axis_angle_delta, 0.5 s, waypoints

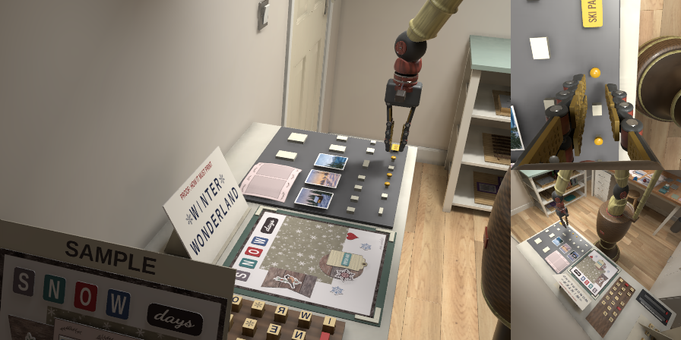R 446 -286 72, -1 1 -100, -100 1 1, 22. Base. Camera 415 1258 729, 24 -86 -45, -96 -29 4

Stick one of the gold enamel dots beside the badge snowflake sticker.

position: 0.0 -1.5 -0.3; rotation: -0.99 -0.11 0.06 0.5
base: 0.0 0.0 0.0
